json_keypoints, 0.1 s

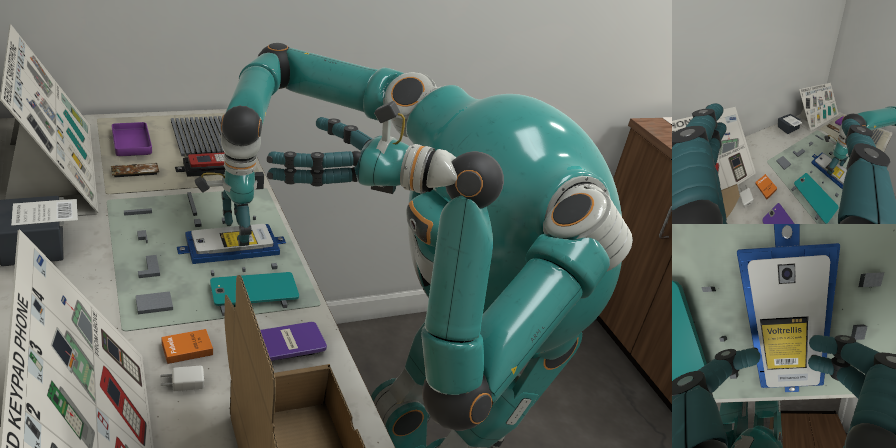R 411 -275 35, 0 0 -100, -18 -98 0, 48, tips 0 -33 130, 12 33 131, -12 32 131. L 460 61 402, 63 -78 -7, -78 -63 1, 126, tips 0 75 145, 12 -74 147, -12 -74 147. Base. Camera 876 842 846, -44 -72 -54, -88 47 10
{"right": {"points": [410.9, -274.8, 154.9, 417.2, -241.7, 34.8, 405.3, -308.5, 34.9], "thumb": [0.0, -32.6, 129.9], "index": [11.5, 32.5, 131.1], "middle": [-11.5, 32.3, 131.1]}, "left": {"points": [384.4, 154.0, 410.7, 402.8, 14.9, 402.9, 516.4, 106.8, 401.8], "thumb": [0.0, 75.2, 145.4], "index": [11.5, -74.1, 146.5], "middle": [-11.5, -74.1, 146.5]}, "base": [0.0, 0.0, 0.000]}

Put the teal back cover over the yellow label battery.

{"right": {"points": [409.8, -272.3, 168.8, 420.4, -228.7, 48.6, 403.8, -317.9, 49.1], "thumb": [0.0, -45.6, 143.9], "index": [11.5, 47.5, 146.1], "middle": [-11.5, 48.3, 146.1]}, "left": {"points": [384.3, 153.9, 410.7, 402.8, 14.9, 402.9, 516.4, 106.7, 401.8]}}
